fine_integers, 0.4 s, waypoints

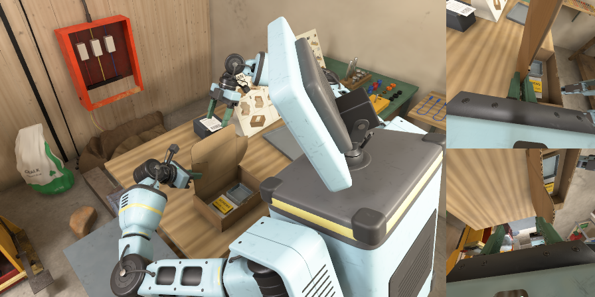R 586 -91 1137, -2 45 -89, -100 2 3, 70. L 520 68 1009, -5 -82 -57, -100 4 3, 6. Base. Camera -104 518 1760, 57 -52 -64, -69 -73 -1
58610,-9149,113693,-19424,20049,4939,6988,51998,6822,100914,16096,-16401,8099,561,0,0,0

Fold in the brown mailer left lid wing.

57652,21,113693,-19783,20237,3856,6988,51959,6832,100810,16164,-16413,8132,0,11,14,8
